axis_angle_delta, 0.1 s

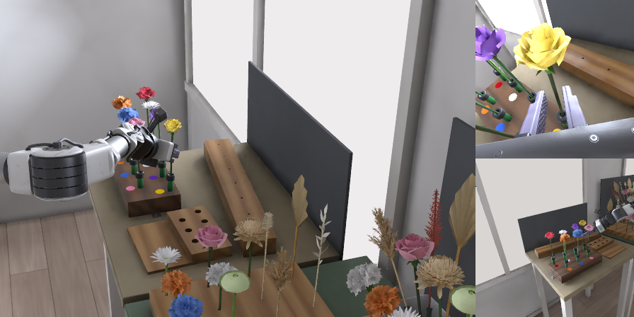R 731 277 157, 46 72 -51, 83 -55 -3, 24. Camera 679 -1294 927, 13 88 -45, 99 -14 1

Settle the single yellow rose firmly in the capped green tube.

position: 0.5 0.1 0.1; rotation: 0.22 0.91 0.35 1.4
